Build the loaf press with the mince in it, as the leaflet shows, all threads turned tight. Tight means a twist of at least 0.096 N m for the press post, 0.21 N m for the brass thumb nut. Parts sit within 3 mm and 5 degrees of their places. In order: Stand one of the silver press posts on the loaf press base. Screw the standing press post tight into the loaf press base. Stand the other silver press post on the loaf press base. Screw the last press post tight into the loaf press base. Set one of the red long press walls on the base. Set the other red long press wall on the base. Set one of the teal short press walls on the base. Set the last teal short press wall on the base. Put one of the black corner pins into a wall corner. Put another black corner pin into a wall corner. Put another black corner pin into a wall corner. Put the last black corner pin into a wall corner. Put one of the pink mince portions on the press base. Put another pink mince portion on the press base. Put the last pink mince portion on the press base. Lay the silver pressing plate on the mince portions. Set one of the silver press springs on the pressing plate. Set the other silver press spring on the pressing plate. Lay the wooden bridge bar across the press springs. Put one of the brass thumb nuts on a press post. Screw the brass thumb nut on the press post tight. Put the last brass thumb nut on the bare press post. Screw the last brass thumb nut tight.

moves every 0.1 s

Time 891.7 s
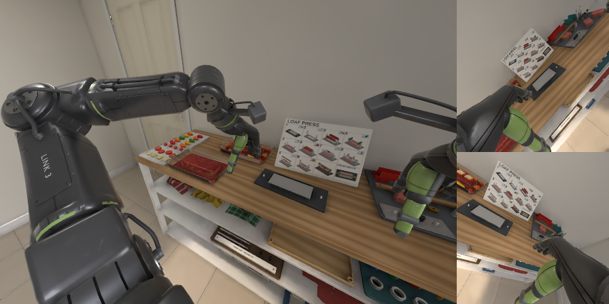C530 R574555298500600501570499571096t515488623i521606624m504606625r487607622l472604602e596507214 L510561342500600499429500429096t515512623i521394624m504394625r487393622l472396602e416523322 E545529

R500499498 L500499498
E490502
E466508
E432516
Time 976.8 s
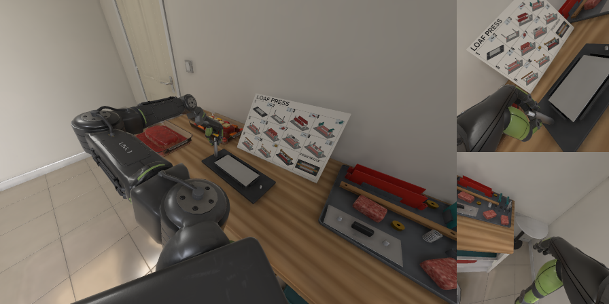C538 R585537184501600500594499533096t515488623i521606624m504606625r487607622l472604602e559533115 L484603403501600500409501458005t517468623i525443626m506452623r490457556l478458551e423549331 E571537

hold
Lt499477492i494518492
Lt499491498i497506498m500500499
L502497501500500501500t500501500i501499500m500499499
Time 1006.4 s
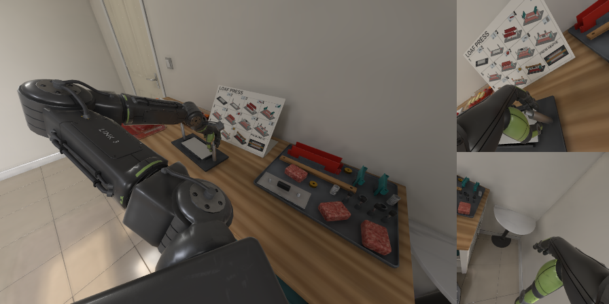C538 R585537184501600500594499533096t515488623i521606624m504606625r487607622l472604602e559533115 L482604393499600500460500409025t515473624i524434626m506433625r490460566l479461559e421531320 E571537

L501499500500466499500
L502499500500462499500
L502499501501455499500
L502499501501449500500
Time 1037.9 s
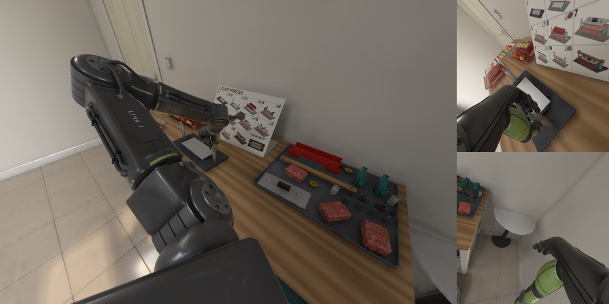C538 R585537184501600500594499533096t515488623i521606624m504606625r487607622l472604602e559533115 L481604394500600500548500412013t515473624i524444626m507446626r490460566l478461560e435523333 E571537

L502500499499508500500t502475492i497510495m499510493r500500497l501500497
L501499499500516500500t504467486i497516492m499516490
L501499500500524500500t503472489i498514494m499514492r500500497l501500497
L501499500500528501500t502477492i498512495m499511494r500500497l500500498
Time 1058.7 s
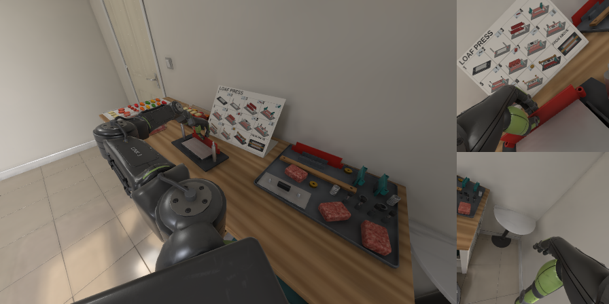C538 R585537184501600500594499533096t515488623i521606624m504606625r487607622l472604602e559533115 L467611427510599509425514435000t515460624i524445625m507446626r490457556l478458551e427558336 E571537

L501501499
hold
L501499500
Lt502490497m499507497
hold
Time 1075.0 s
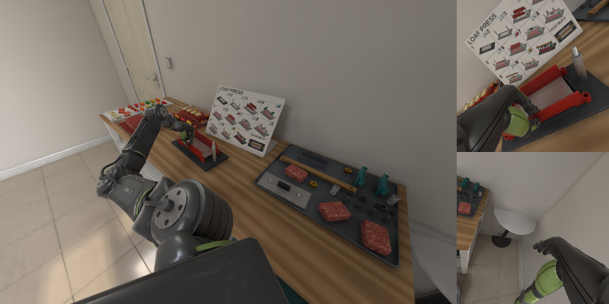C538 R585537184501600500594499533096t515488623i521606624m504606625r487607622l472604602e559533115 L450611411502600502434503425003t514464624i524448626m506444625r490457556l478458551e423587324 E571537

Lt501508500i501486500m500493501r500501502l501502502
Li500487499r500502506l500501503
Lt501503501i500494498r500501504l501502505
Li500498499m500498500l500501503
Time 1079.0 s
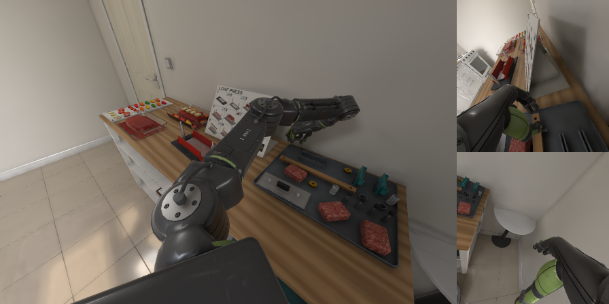C538 R585537184500600500594500533096t515488623i521606624m504606625r487607622l472604602e558533114 L576596397509598518590499456022t515472624i524435625m506434625r490460566l479461559e523549353 E571537

L499499499
hold
B502497496
B509488484
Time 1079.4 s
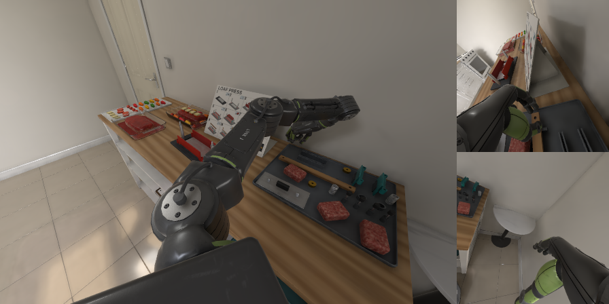C538 R585537184501600500594499533096t515488623i521606624m504606625r487607622l472604602e559533114 L577596396510598518590499456022t515472624i524435625m506434625r490460566l479461559e522549352 E571537

B519475468
B527463454
B531456446
B532454443
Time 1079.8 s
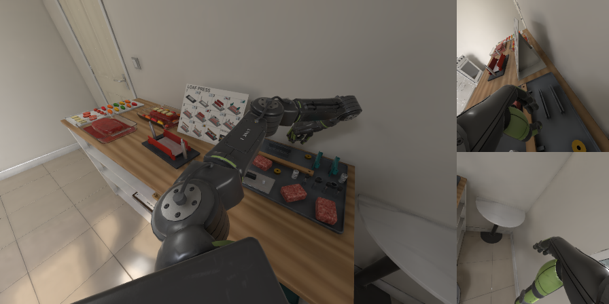C538 R585537183500600500594500533096t515488623i521606624m504606625r487607622l472604602e558534116 L577596395509598518590500455022t515472624i524435625m506434625r490460566l479461559e517548354 E571537

B530458447
B524466457
B515478472
B506491488
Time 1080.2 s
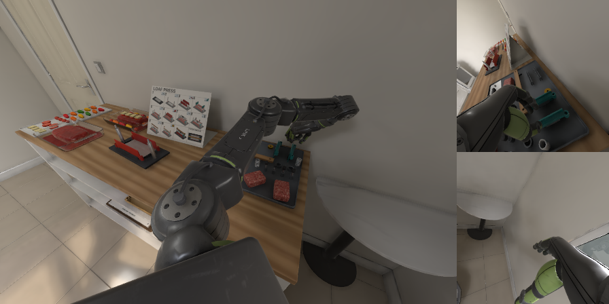C537 R583538185500600501594500533096t515488623i521606624m504606625r487607622l472604602e556533117 L575596397509598518590500456022t515472624i524435625m506434625r490460566l479461559e518549355 E571537

hold
hold
hold
hold
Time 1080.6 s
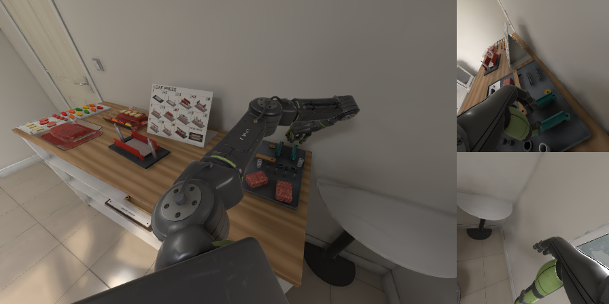C538 R585536184501600500594499533096t515488623i521606624m504606625r487607622l472604602e559533114 L576596397510598518590499456022t515472624i524435625m506434625r490460566l479461559e523549352 E571537

hold
hold
hold
hold
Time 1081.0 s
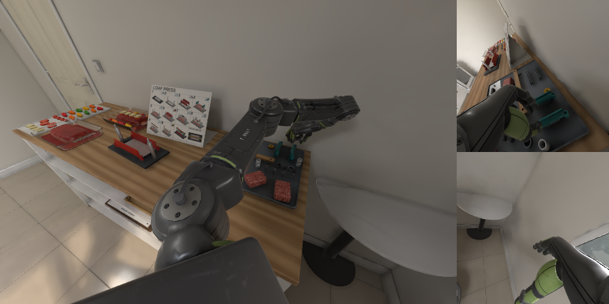C538 R585537184500600500594500533096t515488623i521606624m504606625r487607622l472604602e558533115 L576596397509598518590500456022t515472624i524435625m506434625r490460566l479461559e522549353 E571537

hold
L498506502
L497512503
L497516502
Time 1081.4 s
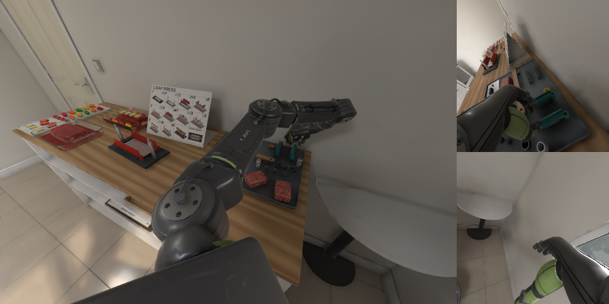C538 R585537184500600500594499533096t515488623i521606624m504606625r487607622l472604602e558533114 L576600398509598518590499456022t515472624i524435625m506434625r490460566l479461559e522550353 E571537

L498515501
L499509500
hold
L499499499
L499499499500500501500
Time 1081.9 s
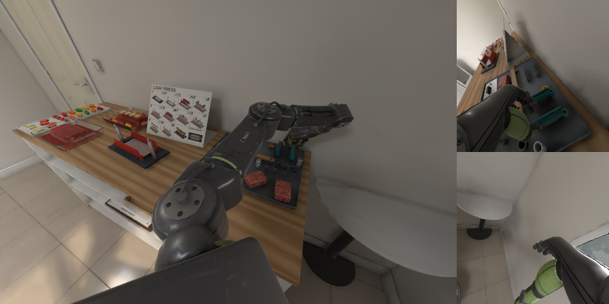C538 R585537184500600500594499533096t515488623i521606624m504606625r487607622l472604602e558533114 L576604398509598518590499456022t515472624i524435625m506434625r490460566l479461559e522552353 E571537

hold
hold
L500509498
L500519498500500499500t500495500i500505500m500505500
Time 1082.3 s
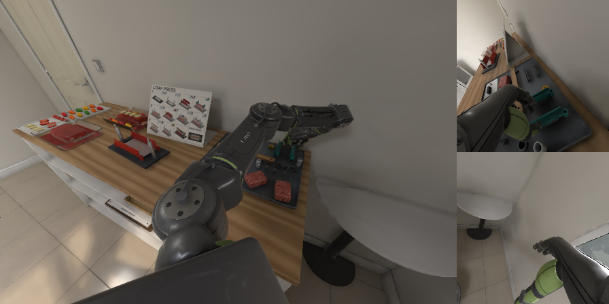C538 R585537184500600500594499533096t515488623i521606624m504606625r487607622l472604602e558533114 L576605398508598518590500456022t515472624i524435625m506434625r490460566l479461559e523553353 E571537

L500523498
L500520499t500495500i500505500m500506500
L499512499t500496500i500506500m500506500
Lt500501500m500506500
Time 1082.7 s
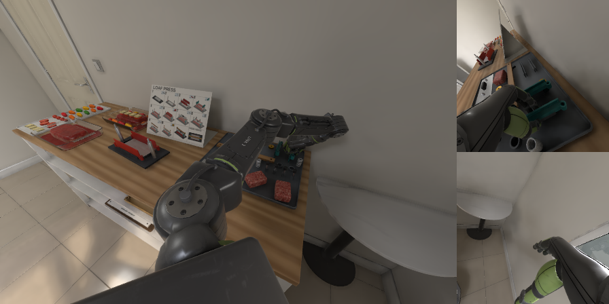C538 R585537184500600500594499533096t515488623i521606624m504606625r487607622l472604602e558533114 L576613397509598518590500456013t515467625i524440626m506440626r490460566l479461559e523557353 E571537

Lt500497499i500502499m500502499
Lt501489497i499503498m500504497r500500498l500499499
L500498500t501482494i498506497m500506496r500500497l501500497
L500489500t501481493i498507497m499508496
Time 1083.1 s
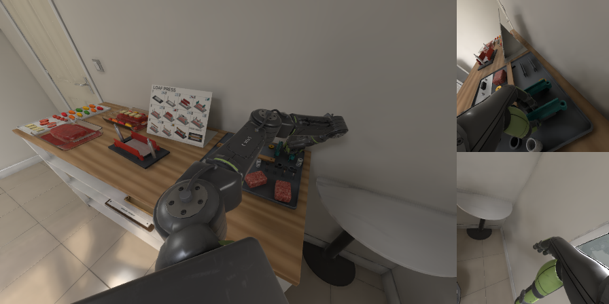C538 R585537184500600500594499533096t515488623i521606624m504606625r487607622l472604602e558533114 L576614397509598518590499456010t515466624i524441625m507441625r490460564l479461558e523557353 E571537

L499478499501501500500t502483494i498508497r500500497l501499497
L493468498501505500500i499509497m499509496r500500497l501500497e487482506
L486463499500510500500l500500498
L474466499499518500500r500500497l500500498
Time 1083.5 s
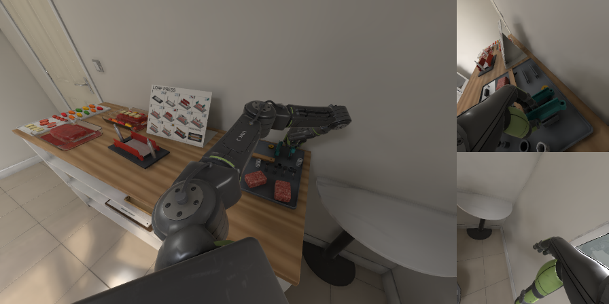C538 R585537184500600500594500533096t515488623i521606624m504606625r487607622l472604602e558533114 L573602397510598518586500449009t515465624i524441625m506441625r490460561l479461555e517551356 E571537

L464473498499526500500
L458481497499531500500r500499497l500499498
L457485496500533500500
L457486495500533500500
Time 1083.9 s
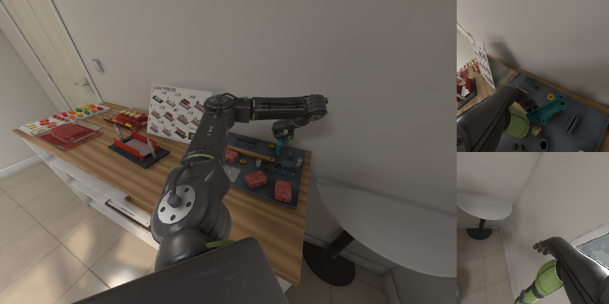C538 R585537184500600500594499533096t515488623i521606624m504606625r487607622l472604602e558533114 L557593396517598511557500418009t515465624i524441625m506441625r490459558l479460552e487550362 E571537

L458487495500533500500t501484494r500499499l500499499
L458489496499533501500
L458490497499533501500
L458490497500533501500r499499499l500499499e443534478
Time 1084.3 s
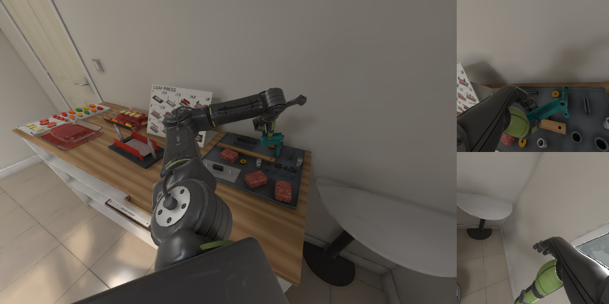C538 R585537184500600500594499533096t515488623i521606624m504606625r487607622l472604602e559533114 L542589394520598503517499401009t515466624i524441625m506441625r490459557l478459552e458561358 E571537

L458491497500533500500
L459492497499533500500
L458492497500533501500
L459492497500533501500e478525479
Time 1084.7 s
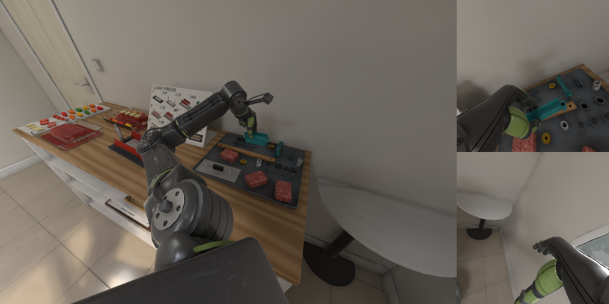C538 R585537184501600500594499533096t515488623i521606624m504606625r487607622l472604602e559533114 L521585393519598492462500407009t515466624i524441625m506441625r490458556l478458551e441574347 E571537

L460493497500533501500
L459493498499533501500
L459493497499533501500
L460493497500533500500e499504498
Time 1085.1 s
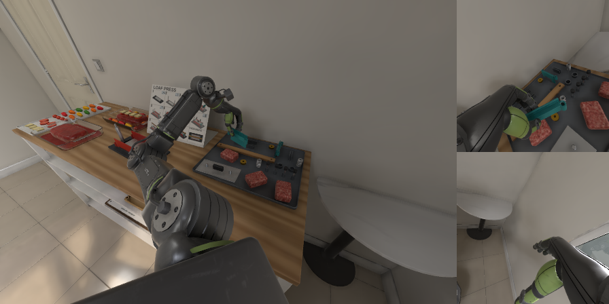C538 R585537184501600500594499533096t515488623i521606624m504606625r487607622l472604602e559533114 L503582391513598484423500436009t515466624i524441625m506441625r490458556l478458551e436580341 E571537

L461494496500534500500e500497501
L460494496500534501500e496484502
L460493496500533501500e493472503
L461493496499533501500e495470503
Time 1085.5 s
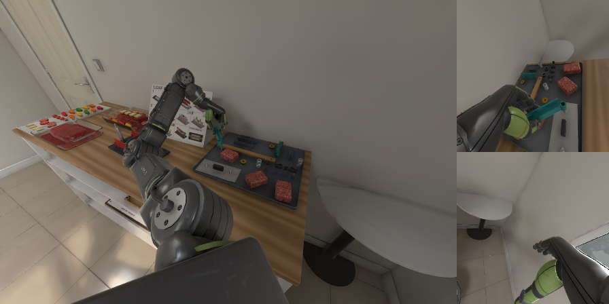C538 R585537184501600500594499533096t515488623i521606624m504606625r487607622l472604602e559533114 L485580390504598480402500480009t515466624i524441625m506441625r490458556l478458551e434575341 E571537

L462493496500533501500e498470504
L467494496500528501500e496467501
Re500500500 L474495497500523501500e494460497
L476496497500520502500e495455495
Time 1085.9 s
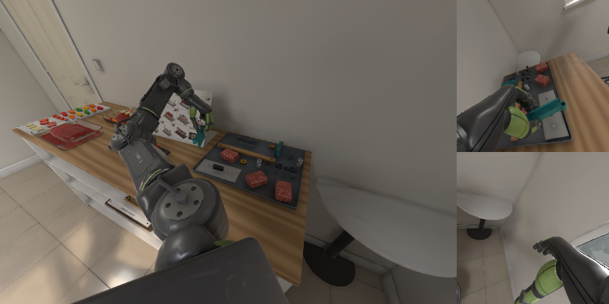C538 R585537184501600500594499533096t515488623i521606624m504606625r487607622l472604602e559533114 L470578388496598480403501522009t515466624i524441625m506441625r490458556l478458551e432560341 E571537

L477496497500519501500e499452495
L478495497500519501500e505451495
L478495497500519501500e511453497
L486497498500513501500e511468499
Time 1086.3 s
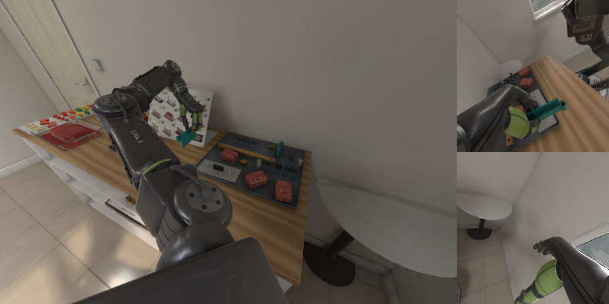C538 R585537184501600500594499533096t515488623i521606624m504606625r487607622l472604602e559533114 L460577387490598482413500548009t515466624i524441625m506441625r490458556l478458551e433540340 E571537

L495498499e506486500
hold
hold
hold
hold
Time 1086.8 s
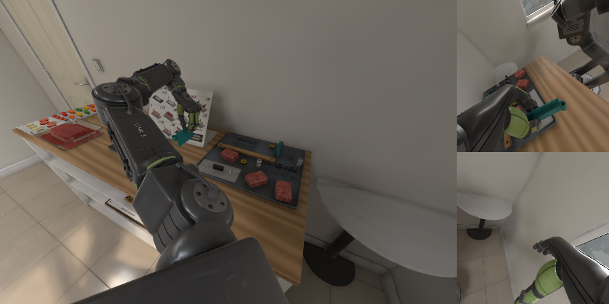C538 R585537184501600500594499533096t515488623i521606624m504606625r487607622l472604602e559533114 L458577387489598483415500552009t515466624i524441625m506441625r490458556l478458551e435536339 E571537

hold
L503498498
hold
L503499499
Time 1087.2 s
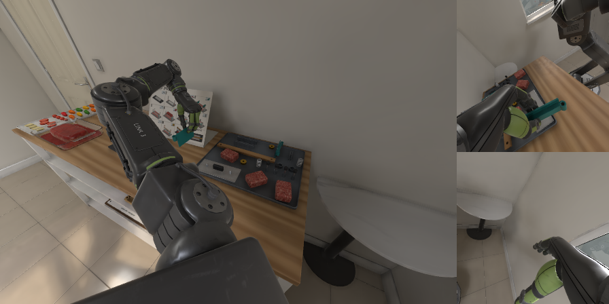C538 R585537184501600500594499533096t515488623i521606624m504606625r487607622l472604602e559533114 L458577387489598483415500552009t515466624i524441625m506441625r490458556l478458551e435536339 E571537

hold
hold
L501498499 B499501500
B496504500
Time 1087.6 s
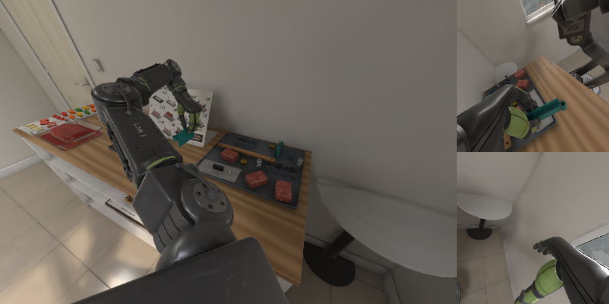C538 R585537184501600500594499533096t515488623i521606624m504606625r487607622l472604602e559533114 L458577387489598483415500552009t515466624i524441625m506441625r490458556l478458551e435536339 E571537

B490510500
B483517500
B477524500
B471529500
